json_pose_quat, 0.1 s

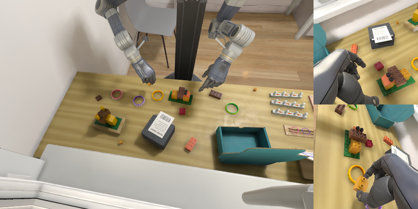R 359 -180 851, 0 -1 -100, 56 83 -1, 16, tips 15 25 124, 15 67 125, 7 45 63, -10 42 56, -22 42 51. L 390 87 913, -7 -40 -92, -99 17 0, 48, tips 15 -4 124, 15 -90 126, 6 -44 74, -10 -40 66, -21 -39 60. Base. Camera 869 -10 1521, -48 -14 -87, -16 98 -7
{"right": {"position": [0.359, -0.180, 0.851], "rotation": [0.001, -0.293, -0.956, 0.004], "gripper": 0.016, "thumb": [0.015, 0.025, 0.124], "index": [0.015, 0.067, 0.125], "middle": [0.007, 0.045, 0.063], "ring": [-0.010, 0.042, 0.056], "little": [-0.022, 0.042, 0.051]}, "left": {"position": [0.390, 0.087, 0.913], "rotation": [0.156, 0.631, -0.748, 0.133], "gripper": 0.048, "thumb": [0.015, -0.004, 0.124], "index": [0.015, -0.090, 0.126], "middle": [0.006, -0.044, 0.074], "ring": [-0.010, -0.040, 0.066], "little": [-0.021, -0.039, 0.060]}, "base": [0.000, 0.000, 0.000]}

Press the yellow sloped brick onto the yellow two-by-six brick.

{"right": {"position": [0.363, -0.162, 0.854], "rotation": [0.002, -0.367, -0.930, 0.003], "gripper": 0.001, "thumb": [0.016, 0.038, 0.121], "index": [0.017, 0.054, 0.121], "ring": [-0.011, 0.042, 0.056], "little": [-0.021, 0.041, 0.051]}, "left": {"thumb": [0.015, -0.003, 0.124], "little": [-0.021, -0.039, 0.059]}}
